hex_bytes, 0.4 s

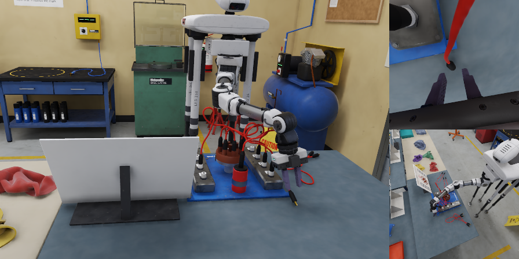R 366 535 968, 23 96 -16, 96 -19 23, 32. Base. Camera 605, 1 33 94, 100 -4 0

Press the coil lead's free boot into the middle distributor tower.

8177EB8637F87FE7E3B63800800800
